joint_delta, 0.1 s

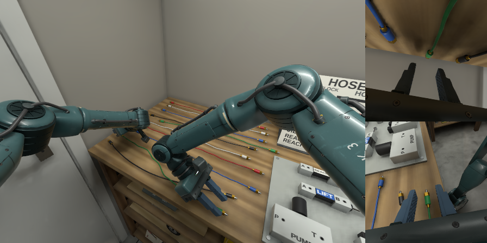R joints 103 -8 -134 81 128 -102 11, 345 -99 923, -42 -70 -59, -86 51 1, 36. L joints 91 16 -124 58 52 -73 -69, 686 281 923, 51 64 -58, -77 63 1, 39. Torso joints 403. Base. Head 0 34. Camera 117 0 1349, 83 0 -56, 0 -100 0

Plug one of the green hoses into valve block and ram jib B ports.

R460505504479467499505488 L464498524478468503502485 B500500500
